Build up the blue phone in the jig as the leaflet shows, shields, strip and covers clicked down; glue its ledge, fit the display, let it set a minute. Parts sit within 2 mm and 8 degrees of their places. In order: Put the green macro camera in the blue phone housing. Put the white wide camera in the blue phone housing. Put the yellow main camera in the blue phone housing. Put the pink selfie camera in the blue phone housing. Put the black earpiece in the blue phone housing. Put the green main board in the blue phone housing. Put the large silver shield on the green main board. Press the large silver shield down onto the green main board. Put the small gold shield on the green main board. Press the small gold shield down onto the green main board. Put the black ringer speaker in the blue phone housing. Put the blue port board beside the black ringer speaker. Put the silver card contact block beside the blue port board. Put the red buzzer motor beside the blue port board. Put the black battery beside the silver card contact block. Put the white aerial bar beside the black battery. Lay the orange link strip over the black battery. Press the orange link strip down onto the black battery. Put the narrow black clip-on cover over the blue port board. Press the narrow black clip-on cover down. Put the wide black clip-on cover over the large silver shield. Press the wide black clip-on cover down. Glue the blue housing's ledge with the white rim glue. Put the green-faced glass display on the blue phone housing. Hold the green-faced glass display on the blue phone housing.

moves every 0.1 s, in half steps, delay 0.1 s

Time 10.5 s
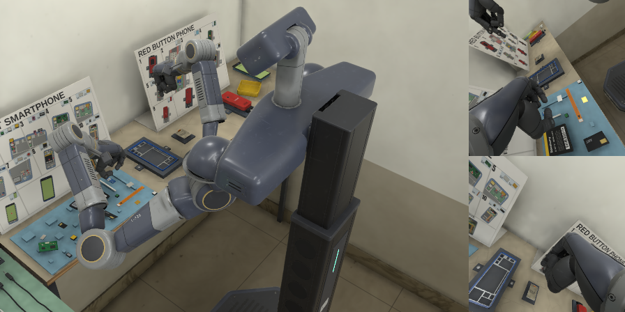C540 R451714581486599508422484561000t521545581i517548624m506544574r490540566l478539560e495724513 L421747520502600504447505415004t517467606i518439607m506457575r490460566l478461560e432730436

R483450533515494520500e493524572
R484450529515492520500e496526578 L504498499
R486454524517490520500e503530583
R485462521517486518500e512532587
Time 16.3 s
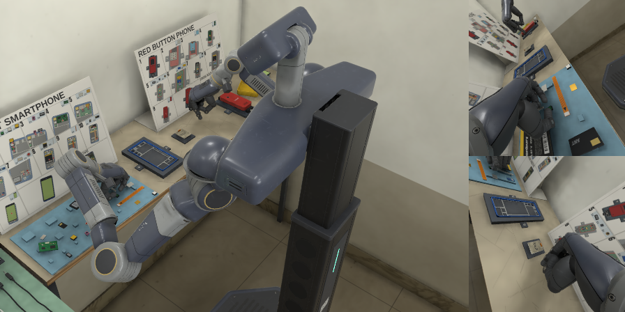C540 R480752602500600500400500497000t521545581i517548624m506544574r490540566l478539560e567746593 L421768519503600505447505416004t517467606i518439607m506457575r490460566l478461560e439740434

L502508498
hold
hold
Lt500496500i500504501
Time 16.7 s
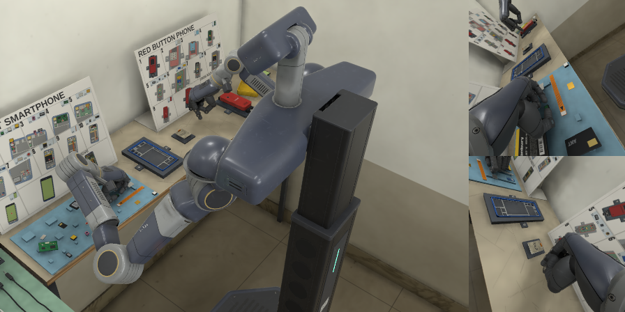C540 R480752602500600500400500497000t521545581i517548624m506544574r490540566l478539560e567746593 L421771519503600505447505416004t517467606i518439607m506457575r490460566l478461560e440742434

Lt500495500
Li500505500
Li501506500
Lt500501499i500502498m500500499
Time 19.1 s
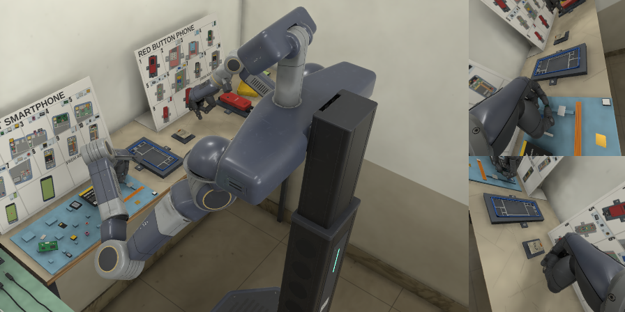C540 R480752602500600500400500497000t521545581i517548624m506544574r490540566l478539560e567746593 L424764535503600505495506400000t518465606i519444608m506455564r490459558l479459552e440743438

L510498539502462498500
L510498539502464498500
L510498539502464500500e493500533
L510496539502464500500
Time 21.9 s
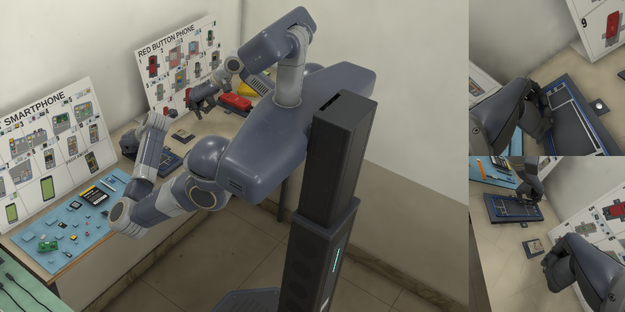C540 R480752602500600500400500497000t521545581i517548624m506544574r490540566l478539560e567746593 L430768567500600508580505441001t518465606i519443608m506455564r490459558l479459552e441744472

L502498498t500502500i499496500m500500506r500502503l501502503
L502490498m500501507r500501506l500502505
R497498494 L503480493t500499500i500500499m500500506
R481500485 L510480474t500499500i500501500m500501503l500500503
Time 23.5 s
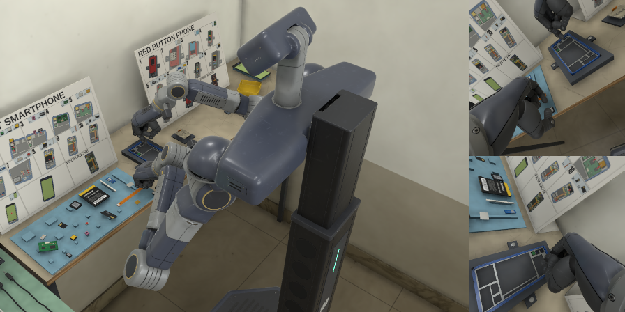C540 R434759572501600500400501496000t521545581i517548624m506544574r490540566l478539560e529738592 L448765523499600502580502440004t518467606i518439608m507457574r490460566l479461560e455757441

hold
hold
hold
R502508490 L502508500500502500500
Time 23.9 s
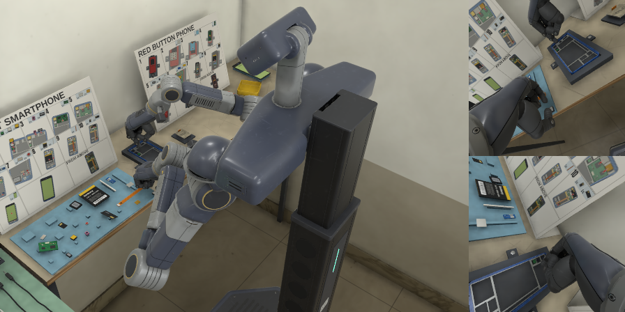C540 R431759570500600500400500496000t521545581i517548624m506544574r490540566l478539560e527738591 L448765523499600501580502440004t518467606i518439608m507457574r490460566l479461560e455756441

R503516481 L502518500
R503516483 L502520500
R503514493e502500500 L500516500
R502512500 L500512500
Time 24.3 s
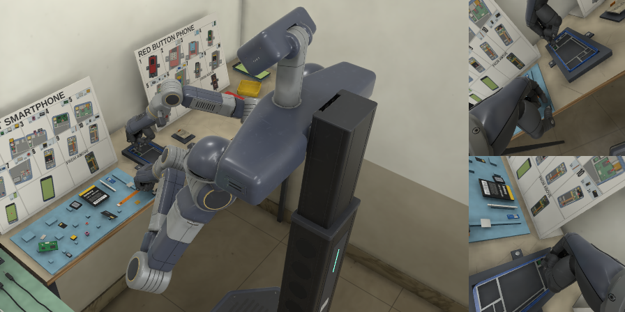C540 R432762568500600500400500496000t521545581i517548624m506544574r490540566l478539560e527739590 L448768523499600501579502439004t518467606i518439608m507457574r490460566l479461560e456757439

R502508502 L502508500
R502504500
Ri500499500
Lt500498502i501505500
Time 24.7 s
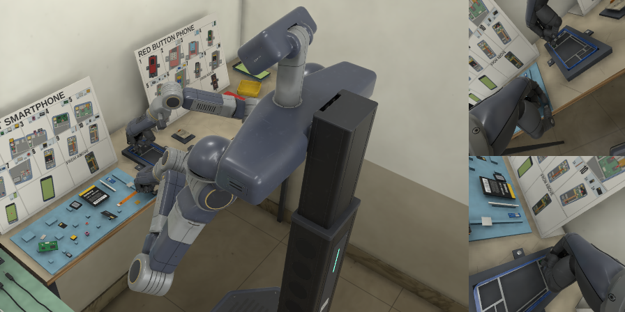C540 R432764568500600500400500496000t521545581i517547624m506544574r490540566l478539560e528739590 L448770523499600501579502439003t518466605i518439608m507457574r490460566l479461560e457757438

Lt500497502
Ri500501500 Lt500497501i501505499
Lt500498501i500505500
R502502500i499502501 Li500501500
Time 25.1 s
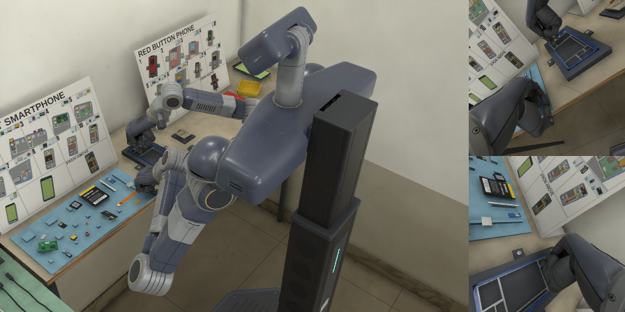C540 R432764568500600500400500496000t521544580i518546624m506544574r490540566l478539560e528739590 L448770523499600501579502439000t517463605i519443608m507457574r490460566l479461560e457757438

Lt500499501
Lt500498501i500500499
Ri499503501 L502504500
Ri499502501 Lt500498501
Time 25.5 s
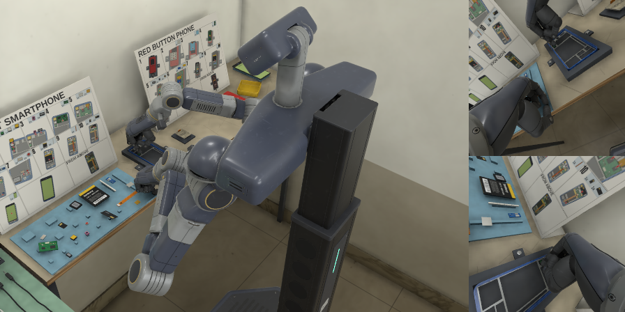C540 R432764567500600500400500496000t521544580i517547624m506544574r490540566l478539560e528739590 L448770523499600502579502439000t517461605i518443609m507457574r490460566l479461560e457757438

Lt500498501
Ri499502501 Lt500498501
Lt500498501
Lt500498501
Ri499503501 Lt500502500i500503498
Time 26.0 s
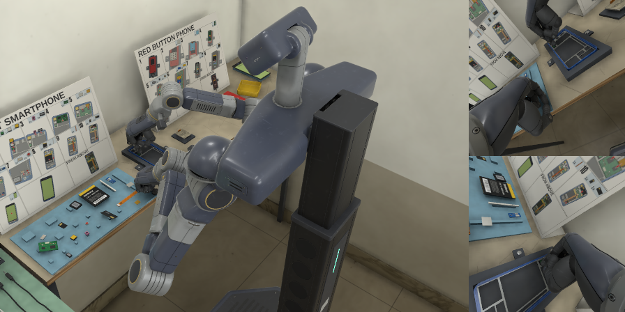C540 R432764568500600500400500496000t521544580i517547624m506544574r490540566l478539560e528739590 L448770523499600502579502439000t517458605i518443608m507457574r490460566l479461560e457757438

Lt501500499i501505497m500500497r500499498l500499498
Lr500500497l501500497
Ri499504501 Li501504498m500500497l501500497
L502496500t500500501m500500497r500500497l501500498
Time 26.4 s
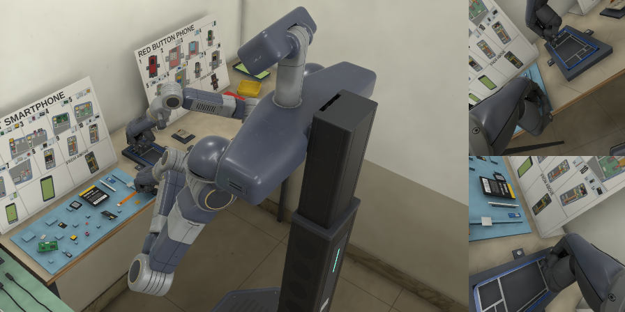C540 R432764568500600500400500496000t521544580i517547624m506544574r490540566l478539560e528739590 L448770523499600501579502439000t518458604i519445607m507457572r491460563l479461557e457757438

L502490500m500500497r500500497l500500498
Ri499505501 L502484500m500500497l500500498
L502482500t500499500i500502499m500500497r499500497l500500498
L502488500m500500497l500499498
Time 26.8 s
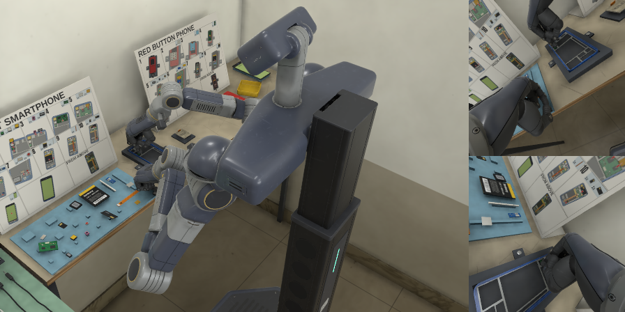C540 R432764568500600500400500496000t521544580i517547624m506544574r490540566l478539560e528740590 L448768523499600501579502439000t518458605i519446607m507457568r491460560l479461555e457757439

Ri499506502 Lm500500497r500499498
L502498498m500499498r500499499l500499499
Lr500499499l500499499
Lm500499499r500499499l500499499
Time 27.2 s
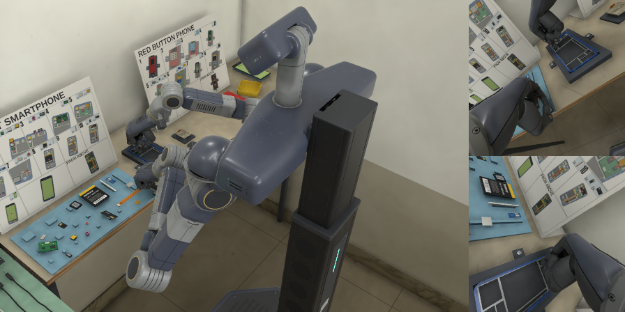C540 R432764568500600500400500496000t521544580i517548625m506544574r490540566l478539560e528739590 L448767523499600501579502439000t518458605i519446607m507456565r490459558l478460553e456757440

R502500500 Lt500500501i500501500m500500501r500499500l501500500
Lm500500502r500499501l501500501
R500500500i499504501 Lr500500502
Lt500499500m500500502l500501502
hold
Li500502499r500500501
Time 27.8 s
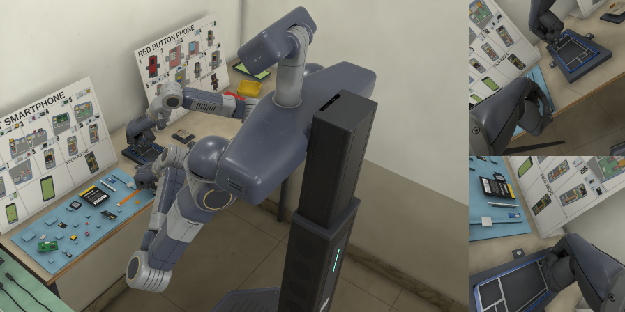C540 R432764568500600500400500496000t521544580i517550625m506544574r490540566l478539560e528739590 L448767523499600501579502439000t518459605i519446608m507456567r490459559l479459554e456757440

Ri500499500
hold
hold
R502498500i500501500 L502498500
R502488500 L502490500m500500501
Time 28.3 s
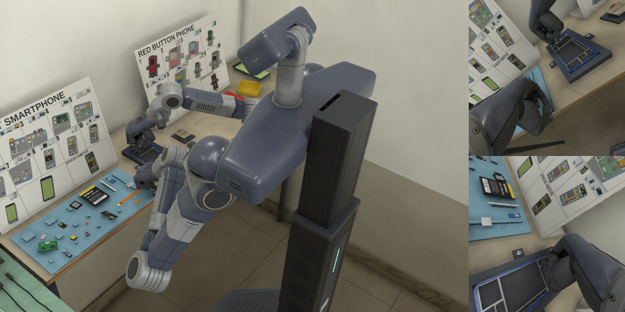C540 R431764568500600500400500496000t521544580i517549625m506544574r490540566l478539560e528739590 L448767523499600501579502439000t518458605i519446607m507456567r490459560l479460555e456757440

R506478501i500501500 L500480498
R522476513i500501501 L482474487500504500500
R543480528 L460470476498510498500
R565482542i500501500 L438460463495514497500
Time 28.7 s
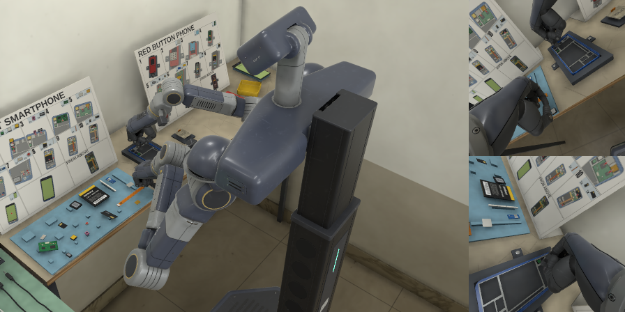C540 R433760569500600500400500496000t521544580i517547624m506544574r490540566l478539560e528739591 L446763522499600501579502438000t518458605i519446607m507456568r490459560l479460555e454756441

R581484554 L422452455493516495500
R588486561i500499500e577514514 L416450452493518495500e464456461
R590486561e577512512 L416450452495518495500e464452461
R590486561e574512505 L415448450495518495500
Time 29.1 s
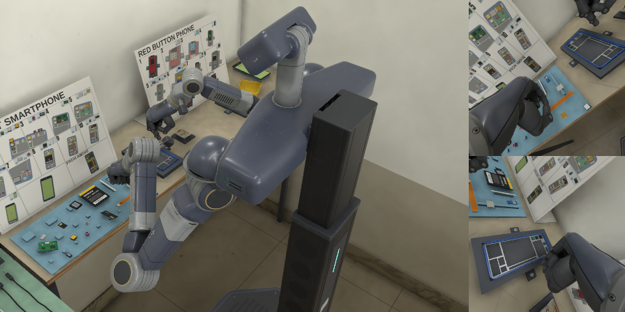C540 R449757580499600500400499496000t521544580i517548625m506544574r490540566l478539560e543742594 L431754513502600497571496429000t518458605i519446607m507456568r490459560l479460555e448749433

R590486561e571510499 L415448450495518495500
R588486561e568508497 L415450450495518495500
R586486559 L415452450495518497500
R570488548 L415452450493518497500
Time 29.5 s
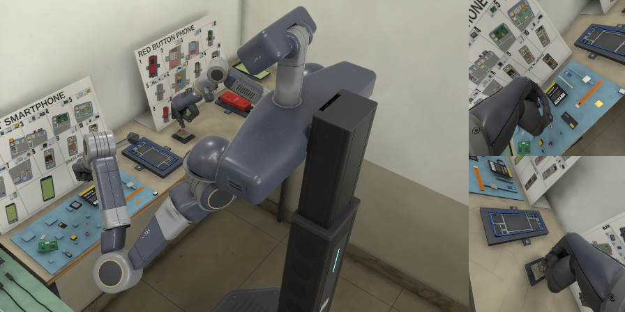C540 R468754593499600500400499496000t521544580i517548625m506544574r490540566l478539560e559745594 L412743502506600493560491421000t518458605i519446607m507456568r490459560l479460555e441738427

R550492533 L415452450493518497500
R527496516 L415454450493518497500
R509498505 L413454451493518497500
L413454451493518497500
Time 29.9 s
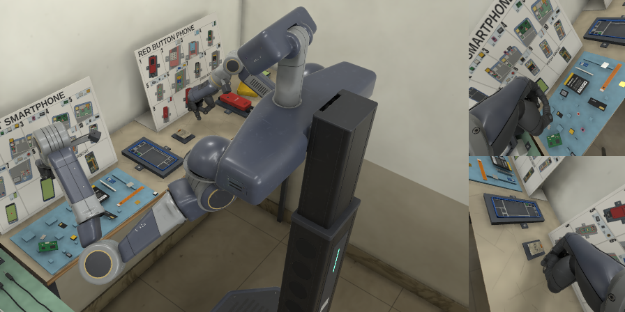C540 R480752601499600500400499496000t521544580i517548625m506544574r490540566l478539560e567746593 L393733491507599487548485414000t518458605i519446607m507456568r490459560l479460555e434726425

L418456452494518499500e471430509
L435464461494514499500e477434508
L455474471496510501500e483454511
L477486485
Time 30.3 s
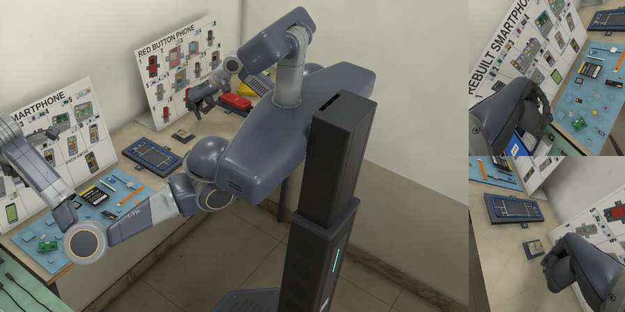C540 R479752601500600500400500496000t521544580i517548625m506544574r490540566l478539560e567746593 L375724481508598482536480409000t518458605i519446607m507456568r490459560l479460555e427711426

L493494495
L502498498498500500500
hold
hold
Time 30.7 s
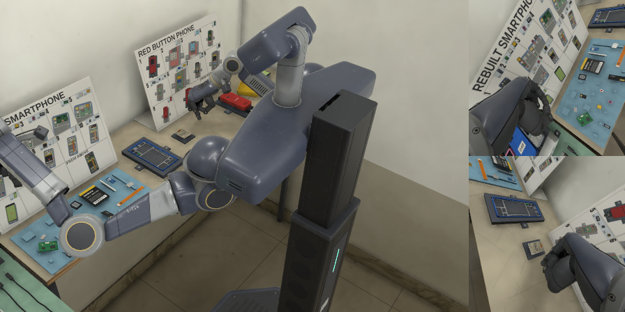C540 R479752601500600500400500496000t521544580i517548625m506544574r490540566l478539560e567746593 L372722479507598481534479408000t518458605i519446607m507456568r490459560l479460555e426708427

L522510513502494502500
L546524525505490503500t500501500i500499499m500500501r500500501l500500501
L568538534505484503500t500505501i500496500m499500502r500501503l501501502
L581544542505480503500t500508501i499494500m499499504r500502504l501502503
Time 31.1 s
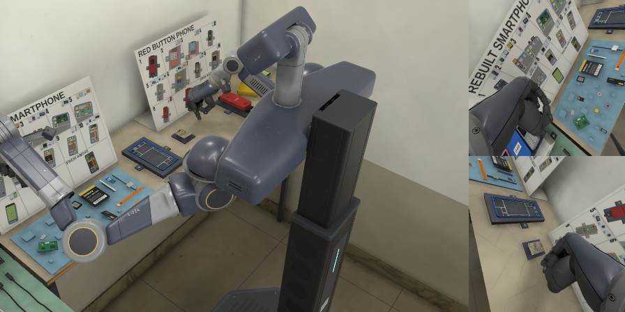C540 R479752601500600500400500496000t521544580i517548625m506544574r490540566l478539560e567746593 L377725482507598482538481409000t518458605i519446607m507456568r490459560l478460555e428713426

L588548547507478505500e533566489
L591550549507478505500m500500502r500500502l500500502
L590548547507480503500m500500502r500500502
L590548547507480503500i500499500
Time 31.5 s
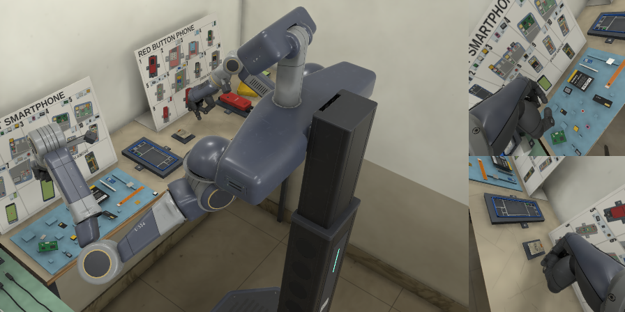C540 R479752601500600500400500496000t521544580i517548625m506544574r490540566l478539560e567746593 L397737493506599488554487417003t518466606i518440607m506455572r491460565l479462558e437731424

L590548547505478505500m500501501r499500501l500499501
L588548547505478505500m500501501
L588550547507480503500e530546522
L588550547507480503500
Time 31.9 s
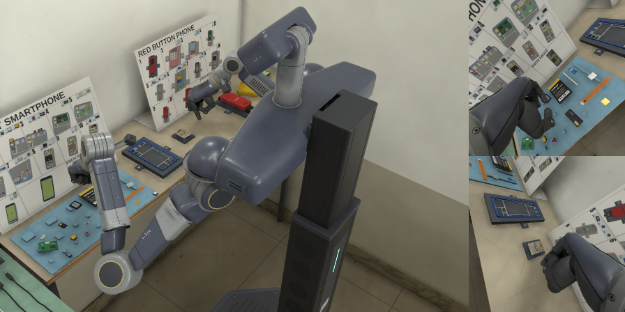C540 R479752601500600500400500496000t521544580i517548625m506544574r490540566l478539560e567746593 L414746502503600492566492425004t518467606i518439608m506456574r490460566l479461559e443741427

L590550547505478503500
L590548547505478505500
L588548547507480505500
L586546545507480505500e529534542
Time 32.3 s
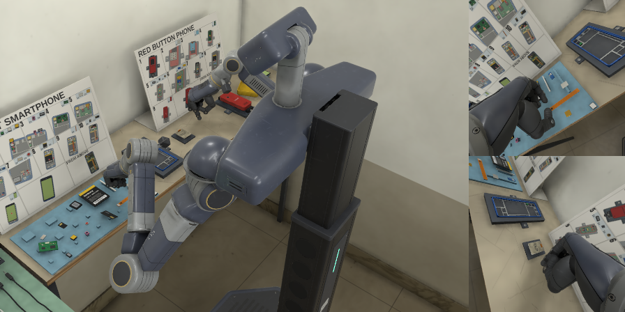C540 R479752601500600500400500496000t521544580i517548625m506544574r490540566l478539560e567746593 L433757513501600497577497436004t518467606i518439608m506456574r490460566l479461560e449751434

L570534536505484503500e517522542
L551520527503488504500e508514537
L526510514e504508524
L510502502500498500500e501502508
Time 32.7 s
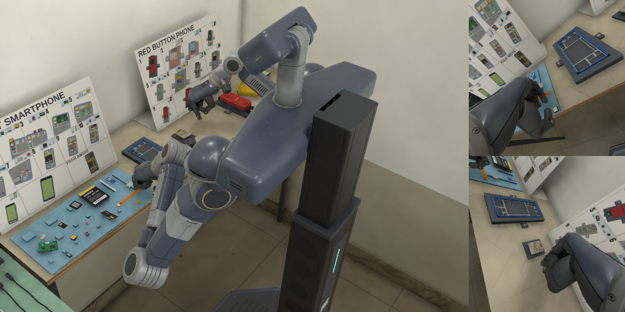C540 R480752601500600500400500496000t521544580i517548625m506544574r490540566l478539560e567746593 L449765522498600501585502447004t518467606i518439608m506456574r490460566l479461560e454757444

L502500498
hold
hold
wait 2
L498500498
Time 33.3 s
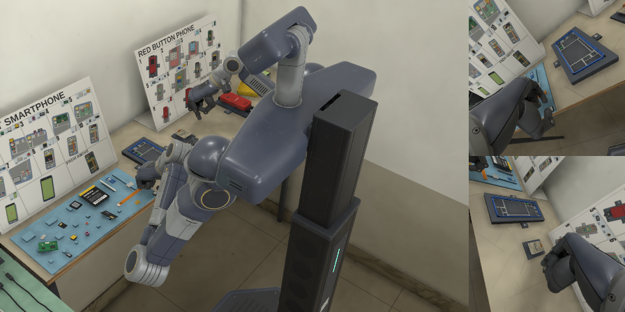C540 R480752601500600500400500496000t521544580i517548625m506544574r490540566l478539560e567746593 L449765522498600501585502447004t518467606i518439608m506456574r490460566l479461560e454757444

hold
hold
hold
L502508498
L502516498502498500500
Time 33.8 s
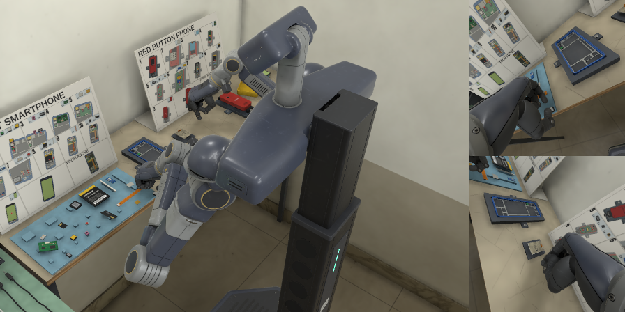C540 R480752601500600500400500496000t521544580i517548625m506544574r490540566l478539560e567746593 L449765522498600501585502447004t518467606i518439608m506456574r490460566l479461560e454756444

L502518498
L502516498
L500514498
L500508498
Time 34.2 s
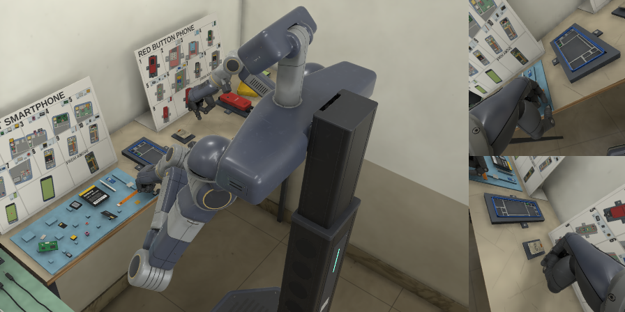C540 R480752601500600500400500496000t521544580i517548625m506544574r490540566l478539560e567746593 L449769522498600501585502448004t518467606i518439608m506456574r490460566l479461560e457758441

L500504498
hold
L502500498
Lt500496500i500504500
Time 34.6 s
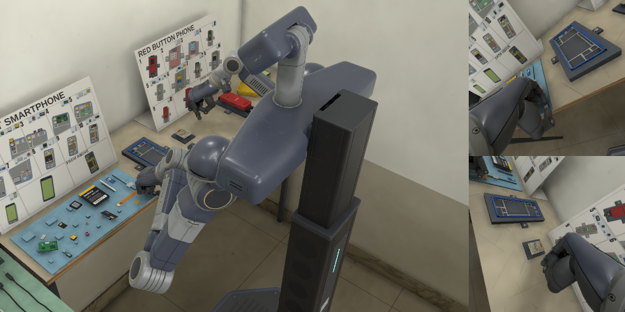C540 R480752601500600500400500496000t521544580i517548625m506544574r490540566l478539560e567746593 L448770522498600501585502448004t518467606i518439608m506456574r490460566l479461560e458758440

Lt500495500
Li501505500
Lt500501499i500501499
Lt500499498i500503498m500500498r500499498l500500498
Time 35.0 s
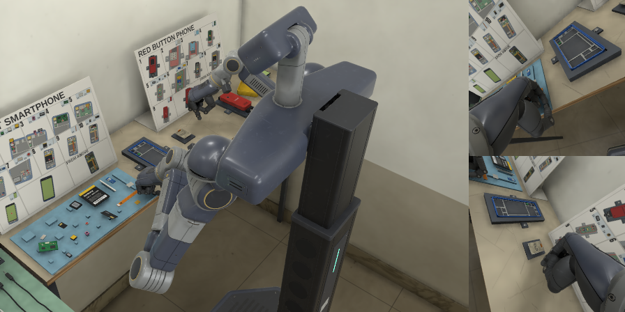C540 R480752601500600500400500496000t521544580i517548625m506544574r490540566l478539560e567746593 L449770522498600501585502448000t518464607i518441608m506457574r490460566l479461560e458758440

Lt500498497i500503497m500500497r500500497
L502498498t501496498i501504498m500500497l501500497
L502494498m500500497r500500497
L502490498m500500497r500500497l501499498
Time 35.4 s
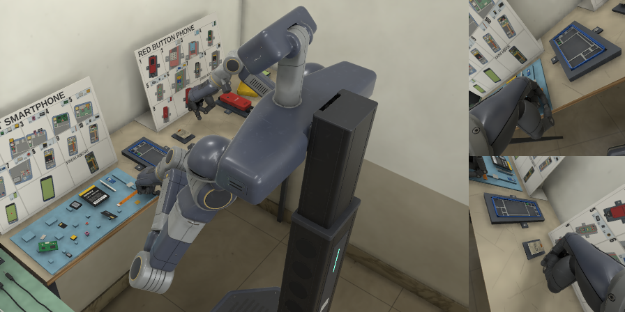C540 R480752601500600500400500496000t521544580i517548625m506544574r490540566l478539560e567746593 L449770522498600501585502448001t518465606i518442607m506456571r490460564l479461557e458758440

L500484498i500503499m500500497l500500498
L500482498m500500497r500500497l500500498
L502488500
Lm500500497r500499498l500499498
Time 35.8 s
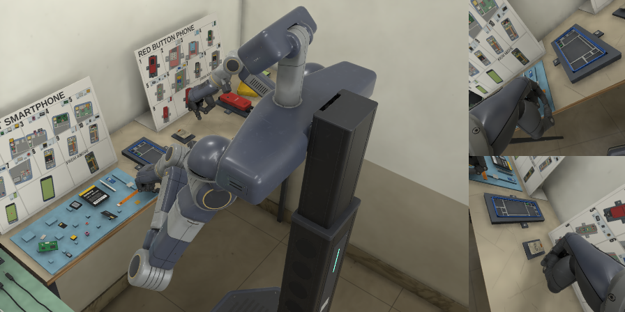C540 R480752601500600500400500496000t521544580i517548625m506544574r490540566l478539560e567746593 L448767522498600501585502448001t518465606i518442608m506456568r490460561l479460555e456757442

hold
hold
L492488513500502500500m500499499r500499499l500499499
L483480535500504500500
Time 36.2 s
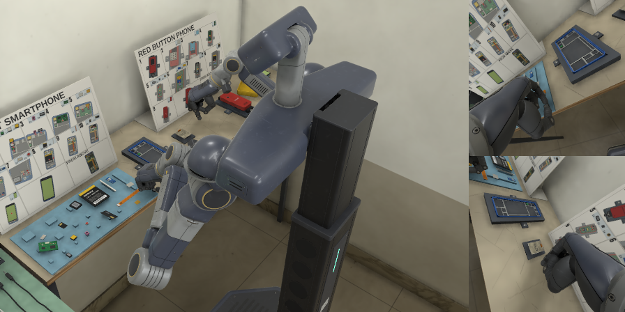C540 R480752601500600500400500496000t521544580i517548625m506544574r490540566l478539560e567746593 L449767522498600501585502448001t518465606i518442608m506456565r490459559l478459553e456757443

L475484559502504500500e457480551
L467492576504506497500r500499499e456474553
L463496585504506497500e462472554
L461498585504506499500e468470554
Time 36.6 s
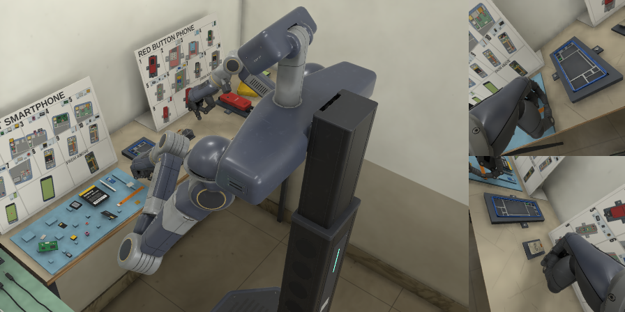C540 R480752601500600500400500496000t521544580i517548625m506544574r490540566l478539560e567746593 L443764534500600502583501445001t518465606i518442608m506455564r490459558l478458552e448753453

L461500585504508499500e471470551
L463500585504508499500e474470553
L463500585504506499500e478468552
L464500579506506499500
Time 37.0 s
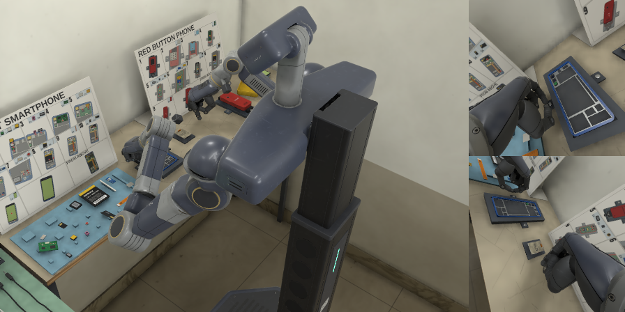C540 R480752601500600500400500496000t521544580i517548625m506544574r490540566l478539560e567746593 L435764553501600503580501440001t518465606i518442608m506455564r490458557l478458552e441746466

L469500563
L478500542504504499500
L489504520502502500500
L497512505
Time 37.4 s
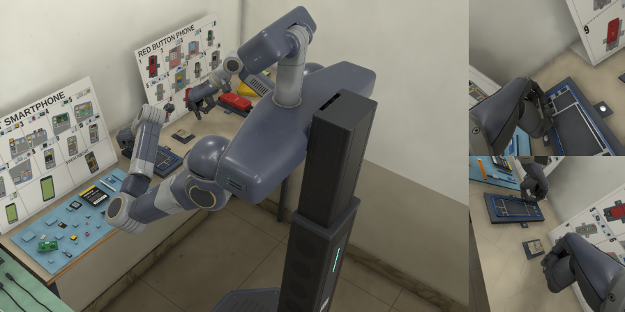C540 R480752601500600500400500496000t521544580i517548625m506544574r490540566l478539560e567746593 L428764568503600506578501438001t518465606i518442608m506455564r490458557l478458552e439741475

L500512498
L499510496
L501506496
hold
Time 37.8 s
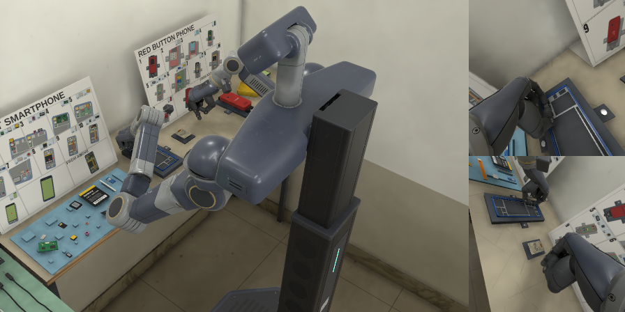C540 R480752601500600500400500496000t521544580i517548625m506544574r490540566l478539560e567746593 L428767569502600506578502438001t518465606i518442608m506455564r490458557l478458552e440742475

hold
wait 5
L499502496
L499504496
L500504498
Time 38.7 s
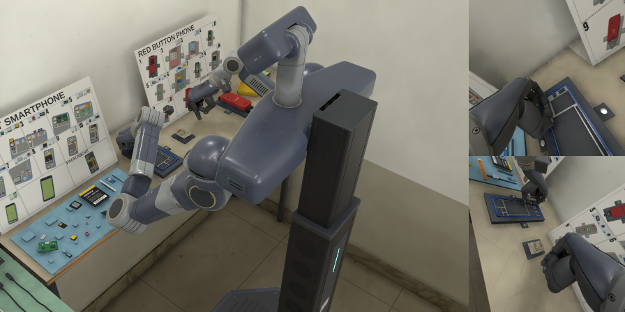C540 R480752601500600500400500496000t521544580i517548625m506544574r490540566l478539560e567746593 L428767569502600506578502438001t518465606i518442608m506455564r490458557l478458552e440742474

Lt500497499
Lt500499500i500501500
L502496498t500501500i500499500
L502488498t500503500i500497500
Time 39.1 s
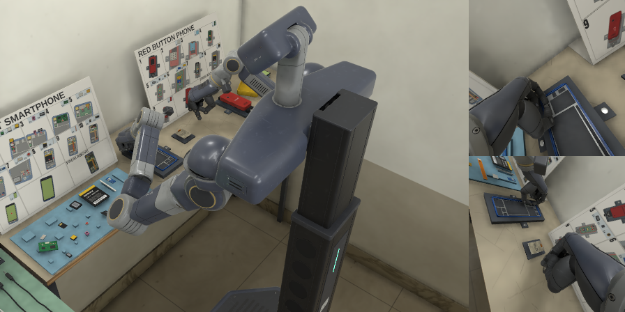C540 R480752601500600500400500496000t521544580i517548625m506544574r490540566l478539560e567746593 L428768568502600506578502438001t518465606i518442608m506455564r490458557l478458552e440742474

R497500496 L499480494t500501500i500499500
R480502487 L494482473t500502500i500497500m500501504r500501502l500500502
R457504472 L484488448500498500500m500500506r500501504l501502505e494506460
R433508458500500500500 L474494421498496500500m500500506e496514438
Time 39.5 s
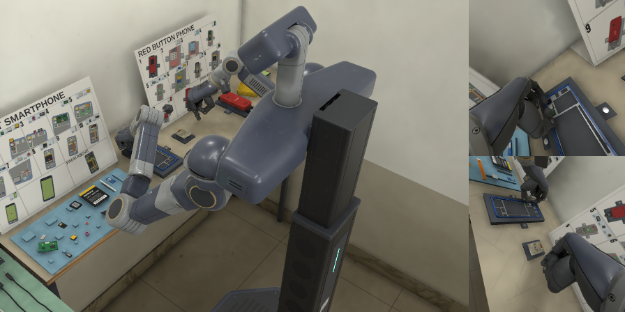C540 R478753601500600500400500496000t521544580i517548625m506544574r490540566l478539560e565746593 L427765566502600506578502438004t518466606i518440608m506456565r490458558l478458552e439742473

R415510448 L469496402498494500500m500500506l500500503e506522424
R409510445 L467498394498494500500r500500502l500500502e516526419
R409510445 L465500392498494500500r500500502e522524418
R409512445 L465500394496494501500m500500501
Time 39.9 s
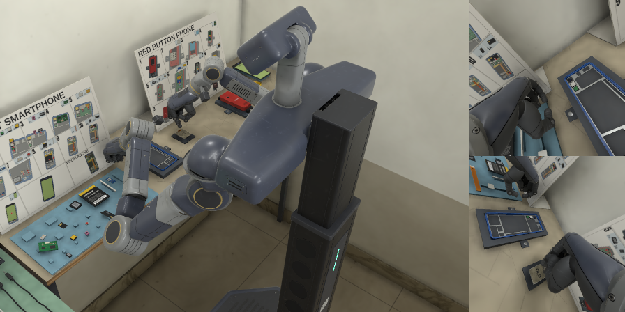C540 R461755591500600500400500496000t521544580i517548625m506544574r490540566l478539560e552743595 L421764547501600505580502441005t518467606i518438608m506456573r490459562l478460557e441747457

R409512445 L467498394496496501500m500500501r500500502l500500501
R409512445e422476492 L467498394496496501500r500500502
R413510449e425474489 L465500394498494500500r500500502
R431508458 L466500396498494500500l501501501
